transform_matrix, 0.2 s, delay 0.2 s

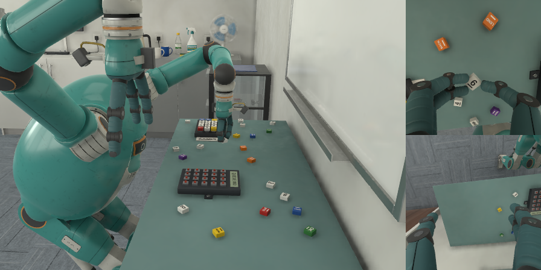R 311 -540 317, 0 0 -100, 0 100 0, 126, tips 0 -75 146, 12 74 147, -12 74 147. L 431 102 59, 1 0 -100, -18 -98 -1, 18, tips 0 20 130, 12 -15 130, -12 -15 130. Base. Camera 494 -1075 512, -11 93 -35, 99 12 0
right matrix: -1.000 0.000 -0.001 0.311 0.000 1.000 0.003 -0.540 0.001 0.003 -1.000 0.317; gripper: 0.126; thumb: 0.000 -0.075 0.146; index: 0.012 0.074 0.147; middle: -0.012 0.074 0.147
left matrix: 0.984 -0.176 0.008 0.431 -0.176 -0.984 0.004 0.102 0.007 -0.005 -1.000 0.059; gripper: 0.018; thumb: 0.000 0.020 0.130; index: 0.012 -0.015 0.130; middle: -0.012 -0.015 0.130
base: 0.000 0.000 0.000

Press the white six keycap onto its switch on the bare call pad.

right matrix: -1.000 0.000 0.000 0.312 0.000 1.000 0.004 -0.540 0.000 0.004 -1.000 0.317
left matrix: 0.950 0.311 0.004 0.413 0.311 -0.950 0.001 -0.019 0.004 0.000 -1.000 0.065; gripper: 0.003; thumb: 0.000 0.016 0.127; index: 0.012 -0.011 0.128; middle: -0.012 -0.011 0.128
